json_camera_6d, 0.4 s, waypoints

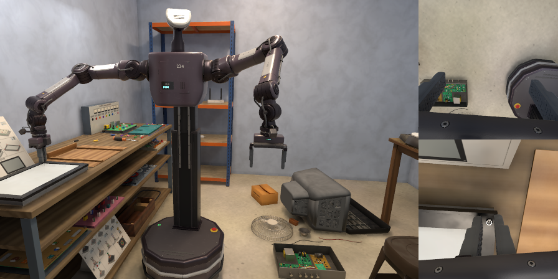R -859 102 1347, -1 97 23, -1 -23 97, 15. L 226 99 1026, -1 97 23, -99 -4 14, 110. Base. Camera 1223, 1 -97 -23
{"right": {"position": [-0.859, 0.102, 1.347], "rotation": [-1.000, -0.003, -0.014, -0.013, -0.229, 0.973], "gripper": 0.015}, "left": {"position": [0.226, 0.099, 1.026], "rotation": [-0.149, 0.224, -0.963, -0.989, -0.043, 0.143], "gripper": 0.110}, "base": [0.000, 0.000, 0.000]}

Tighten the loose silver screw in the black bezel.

{"right": {"position": [-0.858, 0.102, 1.347], "rotation": [-0.626, 0.171, -0.761, -0.780, -0.151, 0.608], "gripper": 0.015}, "left": {"position": [0.226, 0.099, 1.026], "rotation": [-0.149, 0.224, -0.963, -0.989, -0.043, 0.143], "gripper": 0.110}, "base": [0.000, 0.000, 0.000]}
